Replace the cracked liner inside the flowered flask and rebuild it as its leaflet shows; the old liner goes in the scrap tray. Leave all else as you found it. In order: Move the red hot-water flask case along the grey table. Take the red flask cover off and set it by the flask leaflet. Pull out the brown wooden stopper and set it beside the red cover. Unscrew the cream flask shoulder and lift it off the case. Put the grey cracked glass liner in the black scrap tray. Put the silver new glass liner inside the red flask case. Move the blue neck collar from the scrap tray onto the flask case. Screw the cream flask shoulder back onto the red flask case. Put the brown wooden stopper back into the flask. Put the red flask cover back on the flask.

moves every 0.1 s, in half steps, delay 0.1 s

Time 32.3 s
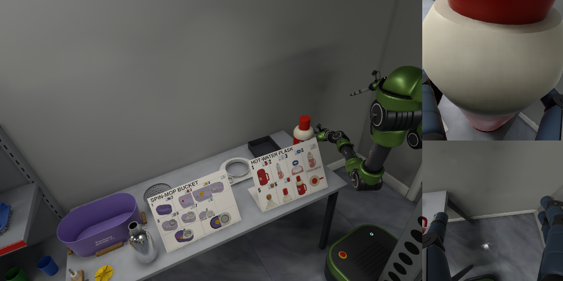C537 R706707612473564572594500535126t500425646i512574647m488574647e740731515 L614762582418539543546501589109t500562646i512436647m488435647e645731456

R485512490503494503500 Lt500503500i500497500m500497500
R469528479506488507500 L501502496t500507500i500494500m500494500
R448550467509478510500 L507496494t500510500i500493500m500493500
R433566457512472513500 L518490488500502500500
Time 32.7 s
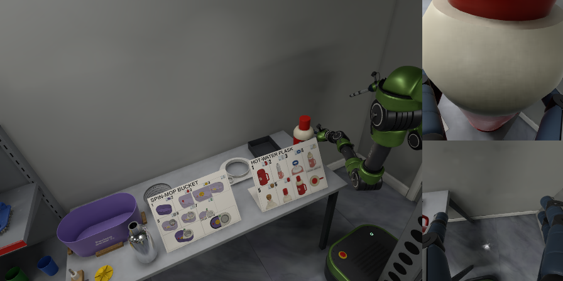C537 R703709611471563572593501537126t500425646i512574647m488574647e740731512 L613763581418539542546501589118t500567646i512431647m488431647e645731457

R423578450515466517500 L534482479
R419582449517464517500 L552472471
R417584448517464517500 L571454461499502497500
R417584448516464519500 L578438455495504492500
